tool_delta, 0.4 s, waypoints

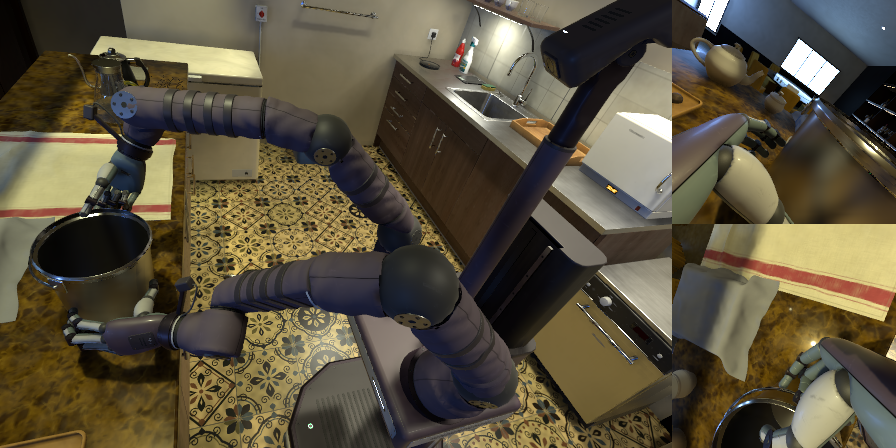R -407 531 553, -21 44 -87, -32 81 49, 30, tips 15 10 139, 15 74 141, 6 35 80, -9 32 70, -22 32 63. L -320 621 426, -64 31 70, 74 0 67, 114, tips 15 31 134, 21 -105 141, 4 -112 139, -13 -103 136, -28 -105 120. Camera 1690, 12 64 76, 98 -18 0

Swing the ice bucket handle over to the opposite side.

R493496502511479488501t500500500i500500500m500500500r500500500l500500500 L499500499499499501500t500499500i500501500m500500500r500500500l500500500
